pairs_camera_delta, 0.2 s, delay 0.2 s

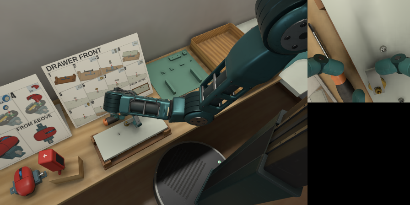R -101 66 864, -2 53 85, -39 78 -50, 47, tips 0 -31 136, 29 17 137, -27 16 137. Base. Camera 831, 3 -53 -85

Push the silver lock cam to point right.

position x=+1 y=+3 z=-2 rotation rx=+0.2 ry=-0.4 rz=+0.2 grip=-21 thumb thumb_x=+0 thumb_y=+0 thumb_z=+0 index index_x=-23 index_y=-13 index_z=-13 middle middle_x=+0 middle_y=+0 middle_z=-1 | base forward=+0 left=+0 turn_left=+0.0
